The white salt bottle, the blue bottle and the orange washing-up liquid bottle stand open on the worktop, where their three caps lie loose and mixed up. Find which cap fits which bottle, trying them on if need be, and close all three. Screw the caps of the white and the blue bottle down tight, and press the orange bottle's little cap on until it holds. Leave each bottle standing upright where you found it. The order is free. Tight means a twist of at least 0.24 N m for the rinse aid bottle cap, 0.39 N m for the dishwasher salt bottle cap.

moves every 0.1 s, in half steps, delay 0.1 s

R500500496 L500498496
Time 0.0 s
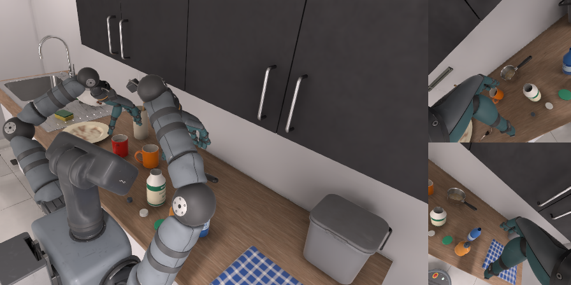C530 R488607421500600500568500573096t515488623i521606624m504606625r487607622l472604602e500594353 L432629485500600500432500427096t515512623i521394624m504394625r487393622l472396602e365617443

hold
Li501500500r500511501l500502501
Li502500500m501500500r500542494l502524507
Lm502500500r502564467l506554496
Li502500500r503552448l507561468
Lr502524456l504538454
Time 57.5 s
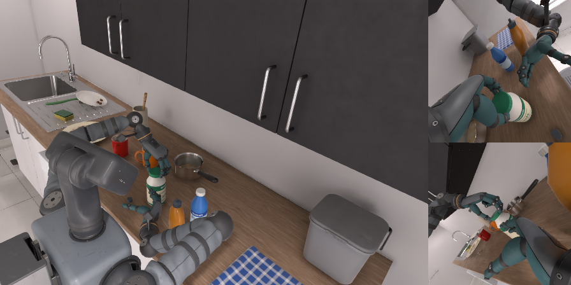C530 R447688458424503565565499576096t515487623i521606624m504606625r488607621l472604602e517651396 L458679489500600500409500542048t514485624i524424625m506421625r490457556l478459551e383643469

L500470498500486500500
R499498494 L498460498500472498500
L494464503502456500500
L491470511502442500500e472490485
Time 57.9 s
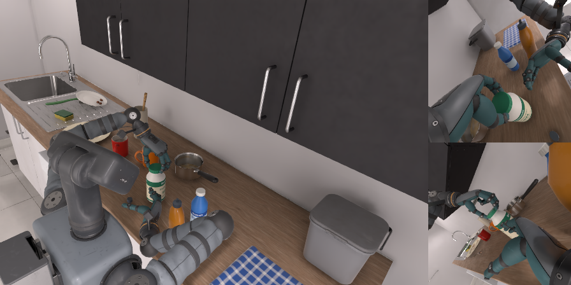C530 R447688458424503564564500576096t515487623i521606624m504606625r488607621l472604602e518651396 L457673490499600500402499522048t513485624i524424625m506421625r490457556l478459551e380642467

L486476518500438500500
L482478520500436500500
L480480520500436500500
L476482519500438500500
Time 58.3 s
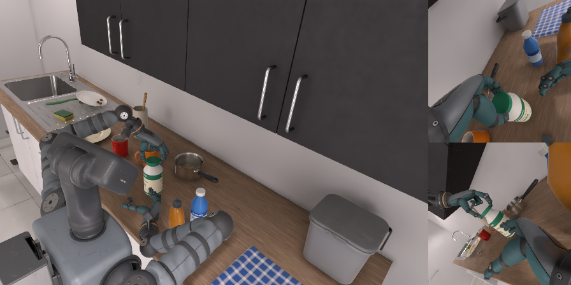C530 R447688458424503564565500576096t515487623i521606624m504606625r488607621l472604602e518651396 L453668495500600500404500474048t513485624i524424625m506421625r490457556l478459551e374642464

L473484513500438500500
L471486507500436500500
L470488501500436500500
L469492495500436500500
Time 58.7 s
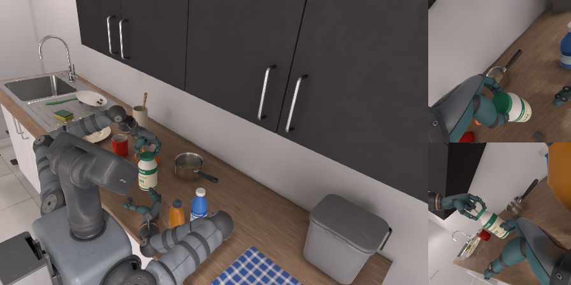C530 R447688458424503564565500576096t515487623i521606624m504606625r488607621l472604602e518651396 L447666498500600500427500432048t513485624i524424625m506421625r490457556l478459551e370643462

L468496485500436500500t505464490m500518495e491492493
L467498475500436500500
L470500467500438500500
L471504459500438502500
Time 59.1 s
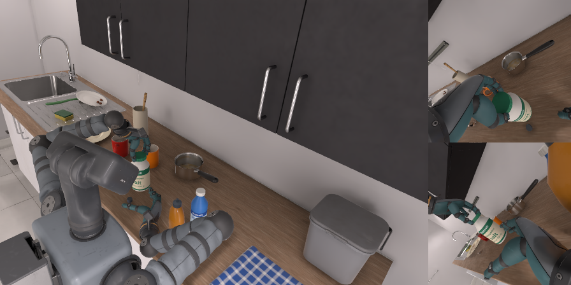C530 R447688458424503565565500576096t515487623i521606624m504606625r488607621l472604602e518651396 L439666494500600500468501405048t514485624i524424625m506421625r490457556l478459551e369641461

L474506450500436502500
L478508444498436500500
L481508440498438500500e531462505
L487510435498438500500e536446500
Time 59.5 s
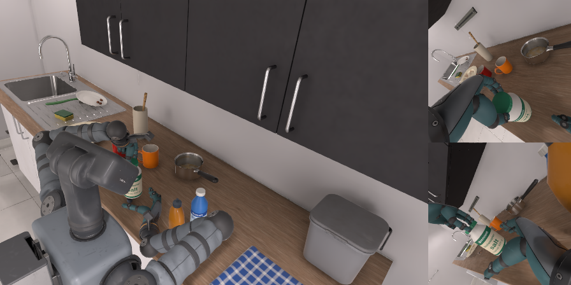C530 R448688458424503565565500576096t515487623i521606624m504606625r488607621l472604602e518651396 L434668483500600501516501401048t514485624i524424625m506421625r490457556l478459551e373636462

L495510434498436500500e546428493
L501508437498436500500e553420486
L508506447498438500500e563426483
L517504454498444500500e567444489
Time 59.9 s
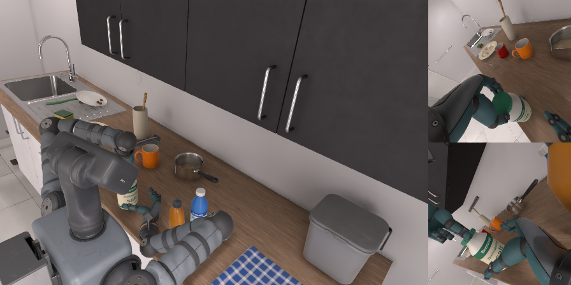C530 R448688458424503565565500576096t515487623i521606624m504606625r488607621l472604602e518651396 L434670470500600501560501420048t514485624i524424625m506421625r490457556l478459551e384620459

L531500456498466500500e566460493
L543498455e561466489
L545498455e558460478
L544498457498500500500e555462474
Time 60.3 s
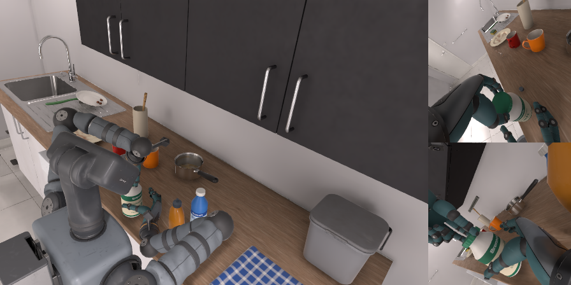C530 R448688458424503565565500576096t515487623i521606624m504606625r488607621l472604602e518652396 L443671461500600501571501430048t514485624i524424625m506421625r490457556l478459551e398610456

L538498464e550476482
L533498470e541488489
L525498475
L518498482
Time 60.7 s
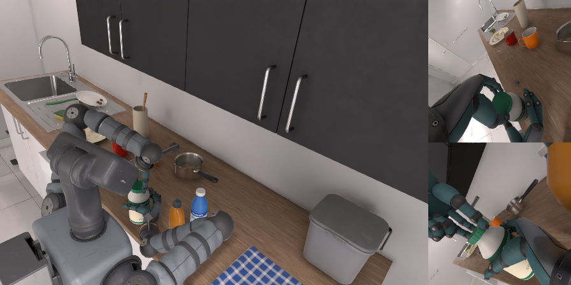C530 R448688458424503565565500576096t515487623i521606624m504606625r488607621l472604602e517652396 L450671455499600500571501430048t514485624i524424625m506421625r490457556l478459551e407606452

L509498489
hold
hold
Rt500504502i500498501m500497500r500497500l500498501
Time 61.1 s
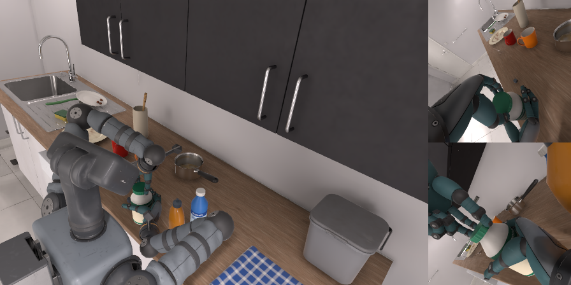C530 R448688458424503564564500576096t515487623i521606624m504606625r488607621l472604602e517651396 L451671454499600500571501430048t514485624i524424625m506421625r490457556l478459551e408606452

Ri500495501m500495500r500495500l500497502
Rt500503501m500495500r500495500 Lt505464490i497518496
Rt500499500i500494500m500495500r500495500
Rt500499500i500495500m500495500r500495500l500497502
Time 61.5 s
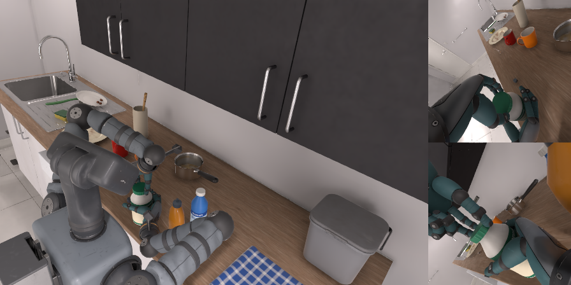C530 R448688458424503564565500576095t515490624i521599625m504600625r488601621l472601604e518651396 L451671454499600500571500430048t515485624i524423625m506422625r490457556l478459551e408606452

Ri500495500m500495500r500495500l501497502
Rt501500500i500495500m500495500r500495500l501497502
Ri500495500m500495500r500495500l500497502
Ri500495500m500495500r500495500l500496502
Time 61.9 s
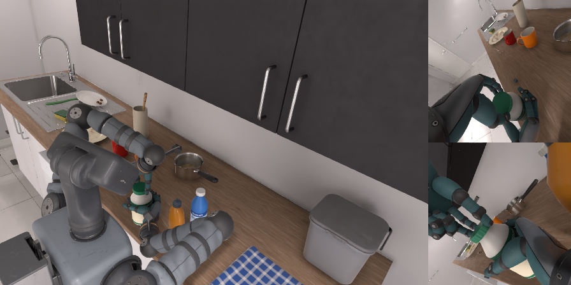C530 R448688458424503564565500576089t515489623i521592625m504594625r488595621l472597606e517651396 L451671454499600500571500430048t516485624i523423625m506422625r490457556l478459551e408606452

Ri500495500m500495500r500495500
Rt499500500i500495500m500495500r500495500l500501500
Ri500495500m500495500r500495500
Ri500495500m500495500r500495500 Lt502464489
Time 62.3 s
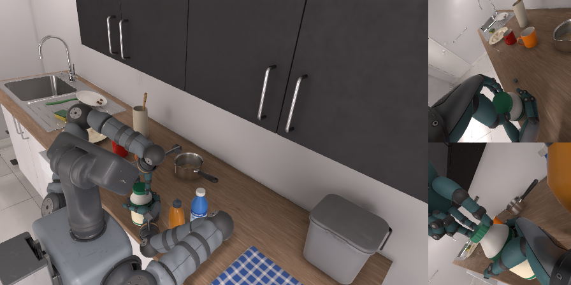C530 R448688458424503565565500576085t515488623i521586625m504588625r488588621l472595607e517651396 L451671454499600500571500430048t516485624i523423625m506422625r490457556l478459551e408606452

Ri500495500m500495500r500495500
Ri500495500m500495500r500495500
Ri500495500m500495500r500495500 Lt501464490m500517495
Ri500495500m500495500r500495500
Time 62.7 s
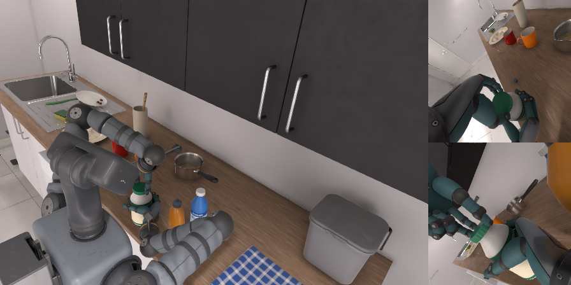C530 R448688458424503565565500576079t515488623i521581625m504582625r488582621l472596607e517651396 L451671454499600500571500430048t516485624i523423625m506422625r490457556l478459551e408606452

Ri500501500m500495500r500495500
Ri500501500m500495500r499500500
Rt500501500m500495500r500501500
Rt500507502i500496500m500499500r500499500l500499500
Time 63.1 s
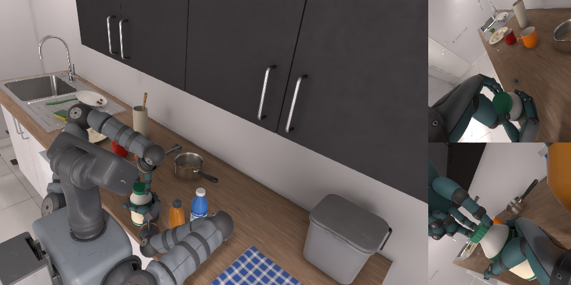C530 R448688458424503565565500576077t515488623i521581625m504577625r487581622l472595607e517651396 L451671454499600500571500430048t516485624i523423625m506422625r490457556l478459551e408606452

Rt500521504i500489499m500496499r500498500
Rt500533504i500483497m500493498r500496500l500497501
Rt500535503i499483497m500491497r500495499l500497501
Rt499530502m500491497r500494499l500496502 L499496494500504500500
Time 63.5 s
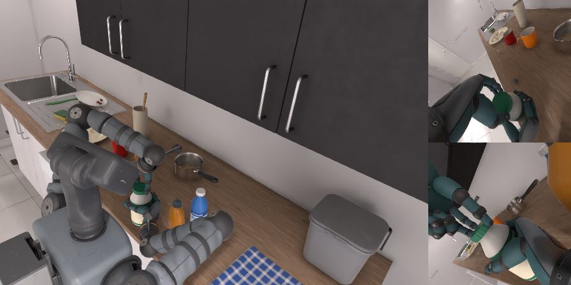C530 R447688458424503565565499576064t517497625i521576625m504575625r487579622l473592608e517651396 L451671454500600500571500430048t516485624i523423625m507422625r490457556l478459551e408606452

Rt498528502r500494499l500496502 L499496494500520498500
Ri500484497 L500498496498538498500t500464490
L500498496498560498500
L502498496500576498500
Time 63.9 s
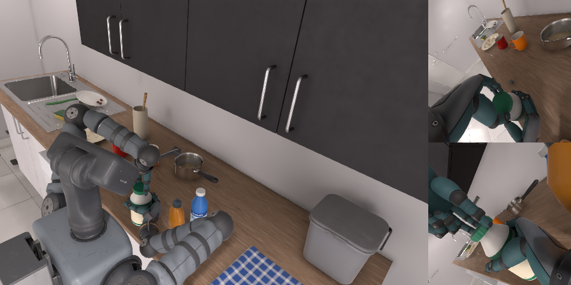C530 R447688458424503565565499576063t517497625i521576625m504575625r487578621l472591609e517651396 L451671454500600499549499413048t516485624i523423625m507422625r490457556l478459551e403608454

L502496496502584498500
Rt497527502 L499496494500584500500e430538518
L499496494500584500500
L501498494500586498500
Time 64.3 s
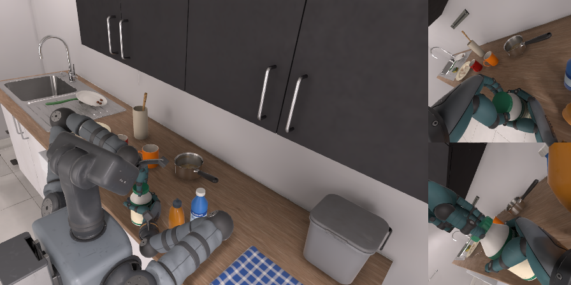C530 R447688458424503565565499576064t517497625i521576625m504575625r487578621l472591609e517651396 L452671454500600499489499401048t516485624i523423625m507422625r490457556l478459551e388616458

Rt496528502i500485498m501492498l501498501 L502498496502584498500
L500498496502584500500e426576508
L499496494502584500500
Rt496527501i500484497 L501496494500584498500
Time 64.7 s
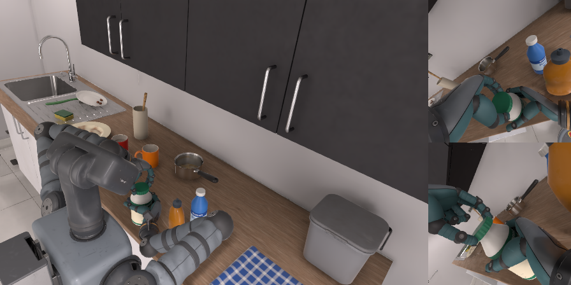C530 R447688458424503565565499576064t516497625i521577625m504576625r487579621l473591609e517651396 L452671454500600500431500427048t515485624i523423625m507422625r490457556l478459551e372633460

L502498496500584498500
L500498496502582498500
L500496496502574498500
L500496496502564500500
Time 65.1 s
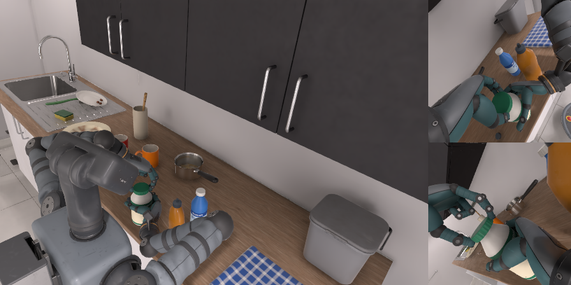C530 R448688458424503565565499576061t515500625i521576625m504575625r487579621l473591608e518651396 L452671453500600499402500479048t516485624i523423625m506422625r490457556l478459551e366645459

L500496496502554500500
L499496494502548498500t496464490i499518497
L499496494500544498500
L499496494500542500500t492464489
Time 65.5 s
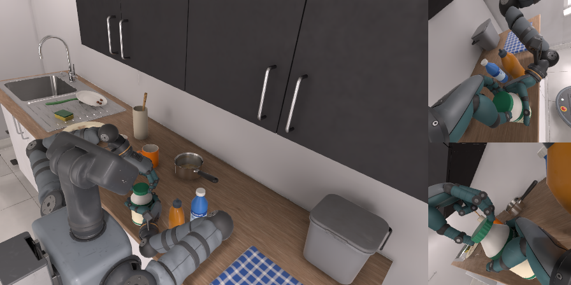C530 R448688458425503566566499575062t515499625i521576625m504575625r487579621l473591608e517652396 L452671453501600499401501515047t521485624i522422626m505423625r490457556l478459551e366646460

L499498494502536500500
L499498494500528500500t490465489i500520496e508488503
Rt498524502r501494500l499497501 L499496494500518500500
Lt488465489
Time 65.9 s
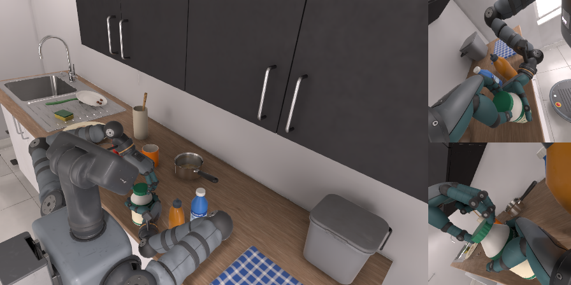C530 R448688458425503566566499575062t514499625i521576625m504575625r487579621l473591609e517652396 L452671453500600499405500533047t521484624i522422626m505423625r490457556l478459551e368644460

hold
Lt487465489m502516495
L500498496t495473494i500515498m502512497
Lt496491499i500505499m501504499
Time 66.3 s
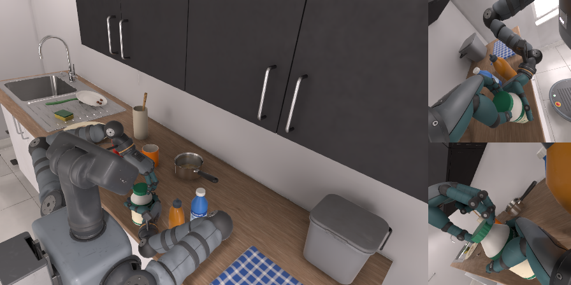C530 R448688458425503566566499575064t514497625i521576625m504575625r488579622l472591609e517652396 L452671453500600500406500533047t521485624i523422626m506423625r490457556l478459551e368644460

Rt499525502i499486498r500493499 Lt500501500i500499500m499500500
Lt499501500i500499500m499499500
Lt499501500i500498500m500498500
Lt499501500i500497500m500497500
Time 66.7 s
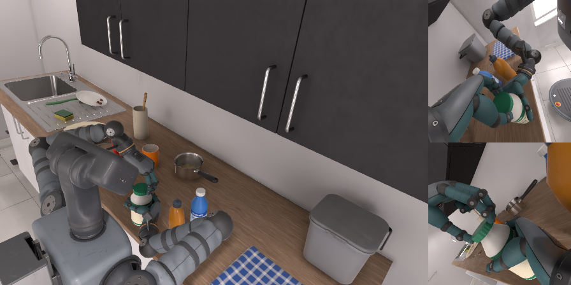C530 R447688458424503565565500576063t514498625i520577625m504575625r487579622l472590609e517652396 L452671453501600500406501534052t522487624i523421626m505421625r490457556l478459551e368644460

L500500496500502500500t498506500i500494500m500494500r500501501l500501501
Lt496509500i500492500m501491500r500500503l501502503
R500498496500500500500 Lt495506500i501495500m501494500r500501504l500501504
Lr500503504
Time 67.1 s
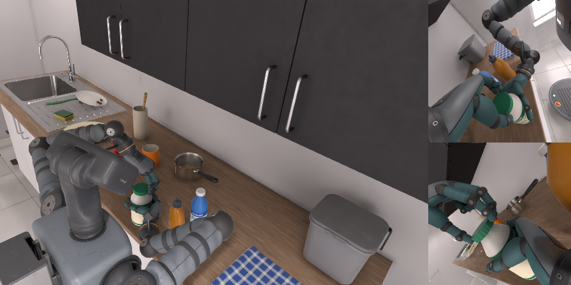C530 R448688458424503565565500576063t514498625i520577625m504575625r487579622l472590609e518652396 L452671453501600499406501535067t518495625i523413626m506413625r490458559l478460553e368644460

Lt497500500r500502506l501501505
Lt498499500l501501504
Rt500523502i500485498m500493499l501499500 Lr500500504l501501504
hold
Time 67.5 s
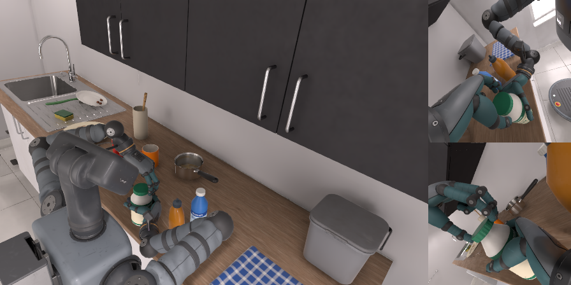C530 R447688458424503565565500576063t514498625i520577625m504575625r487579622l472590609e518652396 L452671453501600499406501535066t515494625i524413626m506412625r490460565l479461558e368644460

R500498498
Lr500500501
hold
L502498496
L501498494
hold
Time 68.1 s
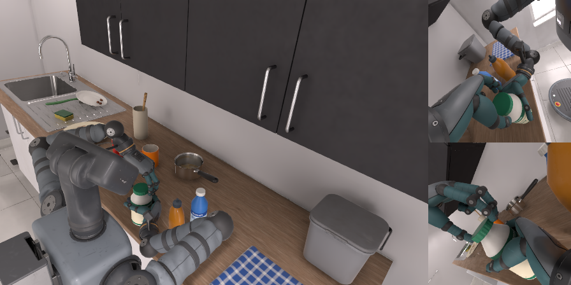C530 R447688458424503565565500576063t514498625i520577625m504575626r487579622l472590609e518652396 L452671453501600499406501535066t515494625i524413626m506412625r490460566l479461559e368644461

hold
hold
L496500498
L492500499
hold
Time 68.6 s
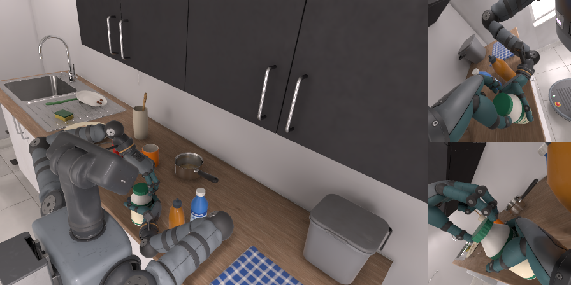C530 R447688458424503565565500576063t514498625i520577625m504575626r487579622l472590609e518652396 L451671453501600499406501535066t515494625i524413626m506412625r490460566l479461559e367644460

hold
hold
Lt500498500m500503500
Rt501523502l499499501 Lt500496500i500502500m500505500
Lt500496500
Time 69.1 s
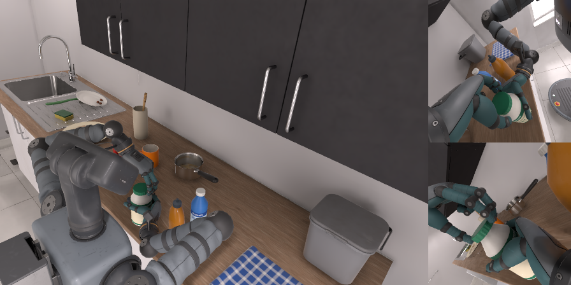C530 R447688458424503565565500576063t515498625i520577625m504575626r487579622l472590609e518652396 L451671453501600499406501535065t515493625i524413626m506414625r490460566l479461559e367644460

Lt500496500i500503500m500505500
Rl500499500 Lt500496500i500503500m500505500
Lt500496500m501500500
Lt500496500i500503500
